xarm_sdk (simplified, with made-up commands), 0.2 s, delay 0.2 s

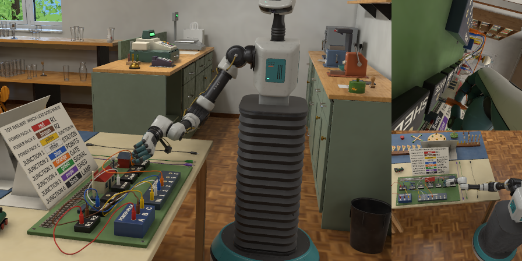R 594 -526 826, 51 -73 -45, 82 57 0, 0, tips 18 35 106, 19 56 108, 7 45 62, -10 43 56, -22 42 51. Base. Camera 2216 21 1416, -95 -17 -26, -18 98 2
arm.set_servo_cartesian([594.1, -526.2, 826.3, 179.5, 63.4, 124.3])
arm.set_gripper_position(4)
arm.move_thumb(17.7, 35.0, 106.3)
arm.move_index(18.5, 55.6, 108.3)
arm.move_middle(6.8, 45.3, 62.4)
arm.move_ring(-9.8, 43.4, 55.6)
arm.move_little(-21.6, 41.6, 50.8)
base.move(0.0, 0.0, 0.0)

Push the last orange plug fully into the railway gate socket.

arm.set_servo_cartesian([596.0, -527.6, 823.9, 179.4, 63.4, 124.3])
arm.move_thumb(18.8, 42.6, 102.9)
arm.move_index(19.6, 47.6, 103.9)
arm.move_ring(-9.9, 43.7, 55.3)
arm.move_little(-21.3, 41.6, 50.9)
